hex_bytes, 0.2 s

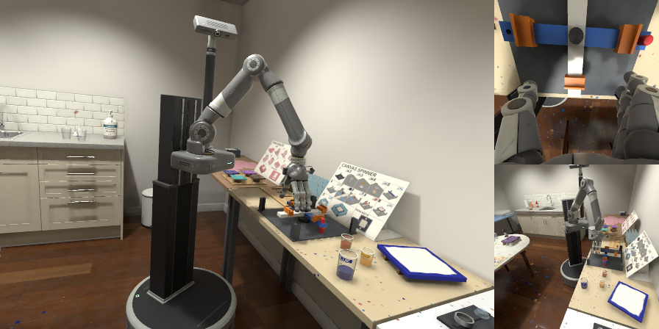R 246 397 1218, 0 100 0, 39 0 -92, 151, tips 0 -87 178, 30 93 177, 0 87 179, -30 94 177. Base. Camera 516, 2 20 98, 99 -10 0

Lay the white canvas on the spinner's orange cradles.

8008008008008008000008007D57E780080080080080D7F6800800800800800800
